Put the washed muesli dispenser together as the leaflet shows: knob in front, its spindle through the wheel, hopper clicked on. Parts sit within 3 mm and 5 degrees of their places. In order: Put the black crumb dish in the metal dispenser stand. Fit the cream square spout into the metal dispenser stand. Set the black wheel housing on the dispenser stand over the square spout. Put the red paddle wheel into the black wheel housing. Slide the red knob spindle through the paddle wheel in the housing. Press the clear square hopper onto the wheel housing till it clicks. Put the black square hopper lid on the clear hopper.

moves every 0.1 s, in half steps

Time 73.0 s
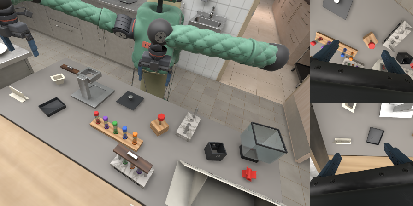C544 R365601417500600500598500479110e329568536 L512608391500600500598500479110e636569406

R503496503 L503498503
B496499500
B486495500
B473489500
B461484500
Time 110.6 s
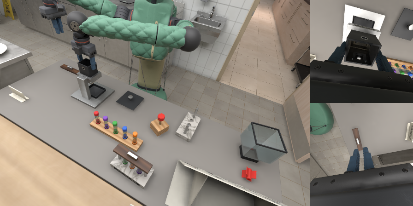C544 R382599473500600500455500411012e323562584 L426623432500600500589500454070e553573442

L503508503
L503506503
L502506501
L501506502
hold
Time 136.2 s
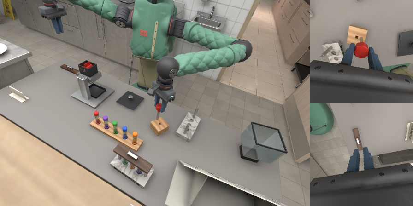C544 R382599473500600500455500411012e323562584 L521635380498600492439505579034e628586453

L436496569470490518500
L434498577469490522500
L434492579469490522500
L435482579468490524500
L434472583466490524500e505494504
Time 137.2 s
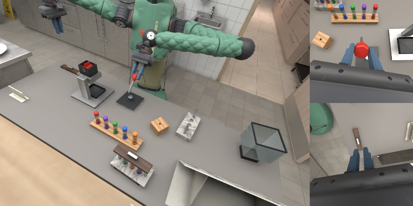C544 R382599473500600500455500411012e323562584 L488623420469572438421517559034e632584455

L435468581468494524500e444502471
L429476581468494526500e431508464
L428484577469494527500e416518459
L425494580469494528500e401530455
L426500575468496526500e392534456
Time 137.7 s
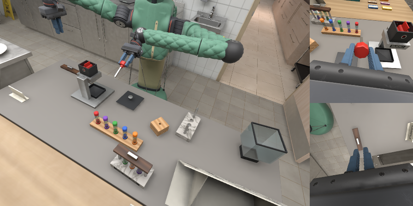C544 R382599473500600500455500411012e323562584 L469619440459543420415513551034e613586446

L428506569470498525500e386538461
L434508562473498521500e389524468
L442510556478498519500e389462482
L458506544483498514500e396382505
L470500531488498511500e404344524
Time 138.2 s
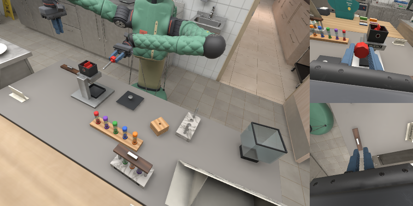C544 R382599473500600500455500411012e323562584 L454622454455519413412508547034e585578441

L476502524491500508500e409358534
L479502523491500508500e406380537
L479504523491498508500e404404537
L471504523490498507500e390416543
L458506523487498511500e364416554
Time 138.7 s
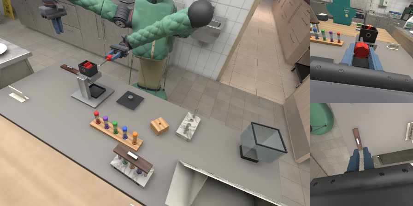C544 R382599473500600500455500411012e323562583 L447623459454507411411505546034e560548451

L454504516487500511500e370432554
L463502498491500508500e417460536
L482500484e466486515
L498498487
hold
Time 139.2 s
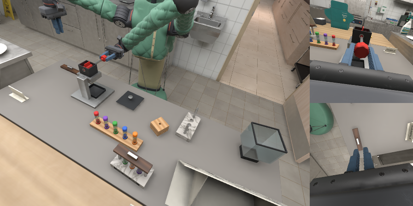C544 R382599473500600500455500411012e324561583 L440624458454501411411503546034e543537460

L501496502
hold
hold
hold
L502496499498498501500
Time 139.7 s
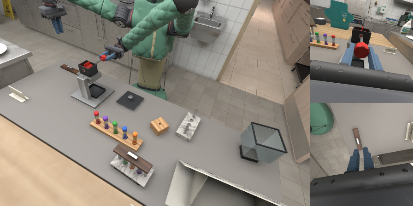C544 R381599473500600500455500411012e323561583 L440624459454501411411503546034e542537460

L501496498
L497496495
L496496493498500499500e491502502
L496496491e493500502
L498496493e493502502
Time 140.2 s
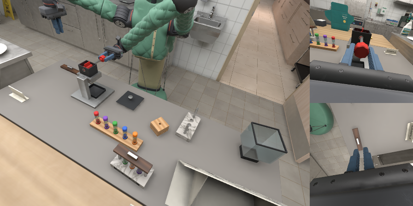C544 R382599473500600500455500411012e323561583 L438624456455499411411504545034e541536460

L498498493e494504498
L496498491e494504500
L496498491e494504500
L498496491e494504500
L499496496
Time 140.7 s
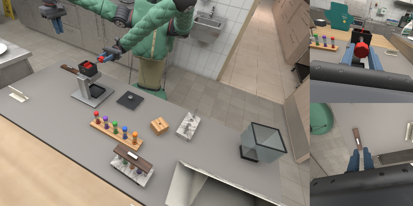C544 R382599473500600500455500411012e323561583 L437624454455499411411504545034e541535461

hold
hold
hold
L495496488501500502500e494502500
L489496474e491500504
L485496466501500502500e488498505
